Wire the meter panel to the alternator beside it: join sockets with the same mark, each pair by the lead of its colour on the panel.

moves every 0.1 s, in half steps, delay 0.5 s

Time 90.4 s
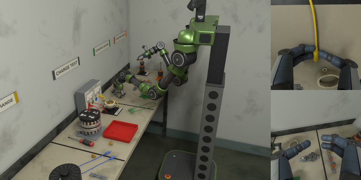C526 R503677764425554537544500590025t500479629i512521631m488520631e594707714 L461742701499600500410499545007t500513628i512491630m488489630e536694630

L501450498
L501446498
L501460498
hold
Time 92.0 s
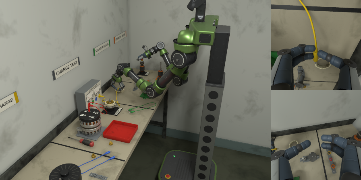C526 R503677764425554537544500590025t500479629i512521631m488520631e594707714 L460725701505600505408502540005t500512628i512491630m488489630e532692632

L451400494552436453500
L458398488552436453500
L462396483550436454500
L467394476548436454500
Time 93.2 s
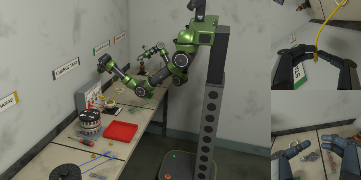C526 R503677764425554537544500590025t500479629i512521631m488520631e594707714 L435669699501531595443578475005t500512628i512491630m488489630e512682621

L491414403540448448500
L492424390542450448500
L492434380544454445500
L490450366544458445500
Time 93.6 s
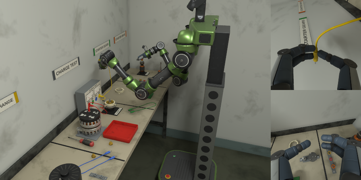C526 R503677764425554537544500590025t500479629i512521631m488520631e594707714 L431650689470510595478596483005t500512628i512491630m488489630e512685616

L490466356544462447500
L489486346547466449500
L487506340547470451500
L485528337546476455500
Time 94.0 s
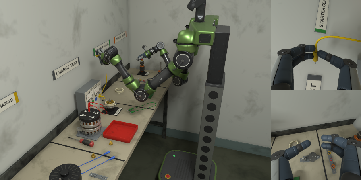C526 R503677764425554537544500590025t500479629i512521631m488520631e594707714 L429635670442501581513599507005t500512628i512491630m488489630e510685610

L483548337545480459500
L479570340545484466500
L479584346544486470500
L476600353541488473500
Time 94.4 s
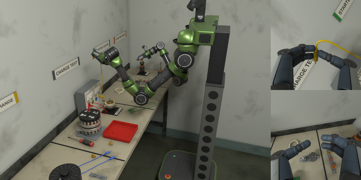C526 R503677764425554537544500590025t500479629i512521631m488520631e594707714 L426630644425503566538583540005t500512628i512491630m488489630e508685598

L476610361539490475500
L475622372538492480500
L476628382537492482500
L478628400533492485500
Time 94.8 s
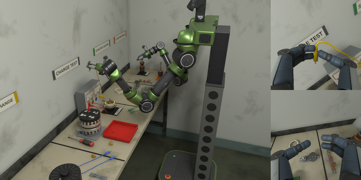C526 R503677764425554537544500590025t500479629i512521631m488520631e594707714 L422639614418505558550557565005t500512628i512491630m488489630e514690583

L483622418530494488500
L489608441526494489500
L492594461523496492500
L497574480515496494500
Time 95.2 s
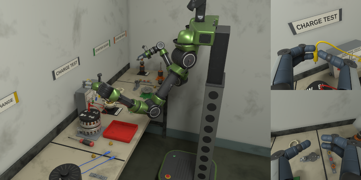C526 R503677764425554537544500590025t500479629i512521631m488520631e594707714 L417660589416504554553531579005t500512628i512491630m488489630e524695573

L500554492
L502530499
hold
hold
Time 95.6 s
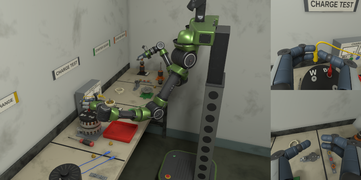C526 R503677764425554537544500590025t500479629i512521631m488520631e594707714 L414682575414500552551511585005t500512628i512491630m488489630e528696569

hold
hold
hold
hold
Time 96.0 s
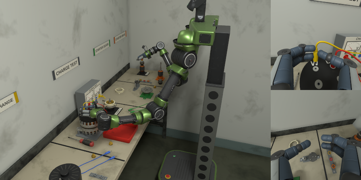C526 R503677764425554537544500590025t500479629i512521631m488520631e594707714 L413691573414499551550506586005t500512628i512491630m488489630e529697569

hold
hold
L505496503
hold
hold
L502498501
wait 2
L504504499498500499500
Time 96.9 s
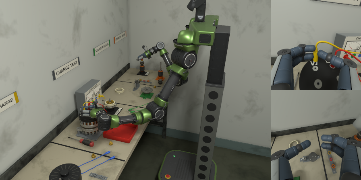C526 R503677764425554537544500590025t500479629i512521631m488520631e594707714 L413691573414500551550506586005t500512628i512491630m488489630e529697569

L505510497
L505514497498500499500
L504512499
L502508501
L502506501
L502506501
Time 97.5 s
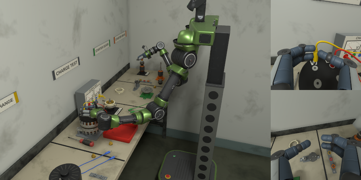C526 R503677764425554537544500590025t500479629i512521631m488520631e594707714 L413692573414500551550506586005t500512628i512491630m488489630e529697570

L502508499
L502508499
L502508499
hold
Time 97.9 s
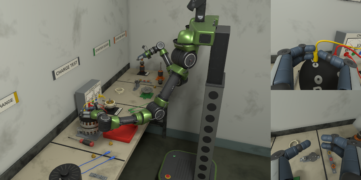C526 R503677764425554537544500590025t500479629i512521631m488520631e594707714 L414694573414501551551507586005t500512628i512491630m488489630e529697569

hold
hold
L502510499498500499500t500489494i500508496m500510495
L502516501t500489493i500509495m500510494
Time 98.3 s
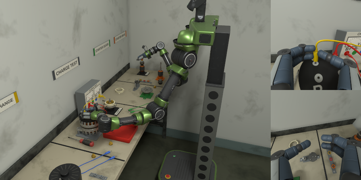C526 R503677764425554537544500590025t500479629i512521631m488520631e594707714 L413696573414501551551507586005t500512628i512491630m488489630e529697569

L504522501499500496500
L504526499499500496500
L504528499m500511494
L504530499498500494500
L502530499498500494500
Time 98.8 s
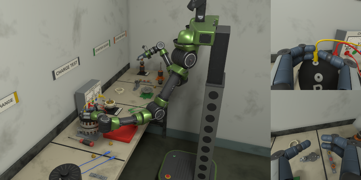C526 R503677764425554537544500590025t500479629i512521631m488520631e594707714 L413696573414501551551507586005t500512628i512491630m488489631e529697569

L502528499t500493496i500507496m500509495
Lt500495498i500505497m500507496
L502518501t500498500i500503498m500504498
L502510501t500501502i500502500m500503499
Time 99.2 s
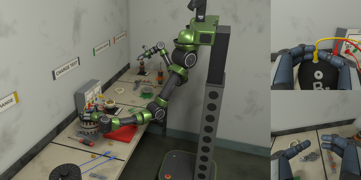C526 R503677764425554537544500590025t500479629i512521631m488520631e594707714 L414698573414502551551508586005t500511627i512491630m488489631e529697569

L501504502
L501500502i500502499
L501496502t500499500m500503498
hold
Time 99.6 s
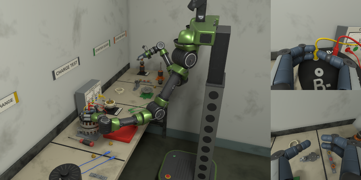C526 R503677764425554537544500590025t500479629i512521631m488520631e594707714 L414700573414504551551508586003t500510626i512491630m488489631e529697569

hold
hold
hold
hold
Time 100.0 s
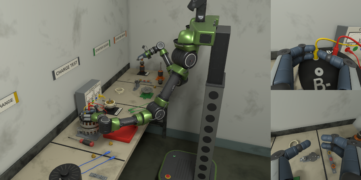C526 R503677764425554537544500590025t500479629i512521631m488520631e594707714 L414700573414505551551507586005t500511628i512490630m488489631e530697569

Lt500499500i500501500m500502499
Lt500499500i500501500m500501500
Lt500502500i500498500m500498500
Lt500503500i500497500m500497500
Lt500505500i500496499m500496499
Lt500509501i500491500m500492500
hold
Lt500505502m500495500
hold
